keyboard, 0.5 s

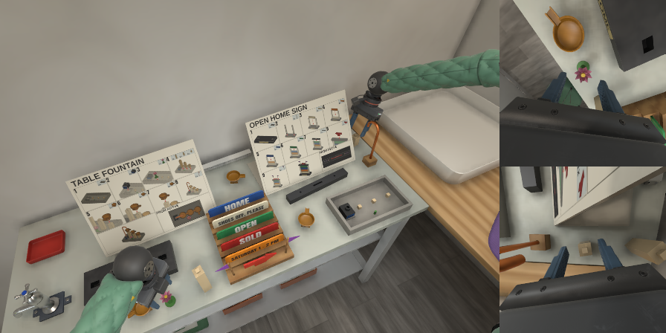R 389 835 904, -28 94 -20, -58 0 81, 56. L -322 837 263, 0 100 0, 33 0 94, 60. Camera 924, -6 75 66, 100 8 0

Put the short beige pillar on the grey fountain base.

L> d1 f30 w2
